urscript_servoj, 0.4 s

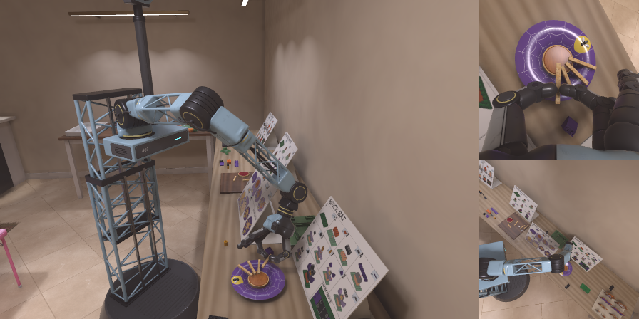R joints 15 78 36 79 106 -70 51, 767 -39 65, -14 -50 -86, -99 1 16, 2, tips 0 -15 158, 30 110 168, 0 10 160, -30 110 168. Torso joints 720. Base. Camera 1153 -839 792, -50 80 -34, 85 53 -2
servoj([0.2574, 1.3633, 0.6230, 1.3809, 1.8448, -1.2268, 0.8910])
rq_move(252)
set_thumb([0.000, -0.015, 0.158])
set_index([0.030, 0.110, 0.168])
set_middle([0.000, 0.010, 0.160])
set_ring([-0.030, 0.110, 0.168])
set_torso([0.720])
set_base([0.000, 0.000, 0.0000])

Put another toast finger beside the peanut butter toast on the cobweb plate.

servoj([0.2489, 1.3870, 0.6145, 1.3638, 1.8331, -1.2151, 0.8903])
rq_move(255)
set_thumb([0.000, -0.014, 0.157])
set_middle([0.000, 0.007, 0.159])
